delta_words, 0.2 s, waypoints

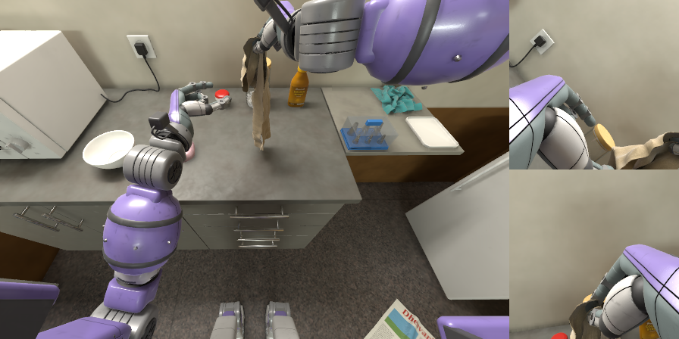R 4 172 450, -57 65 49, 36 -34 87, 0, tips 10 43 122, 17 52 124, 6 45 63, -10 43 56. L -88 246 393, 75 6 66, 65 5 -75, 36, tips 15 -12 124, 15 -81 125, 6 -44 74, -10 -40 66. Base. Head 0 54. Camera 1412, 0 81 58, 100 0 0

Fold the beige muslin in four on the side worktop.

R away 1t508527486i506472483m500499501r500499500 L right 0 tipaway 0 close 7t500492499i500508499m500500499r500500499 B500500500 E500500
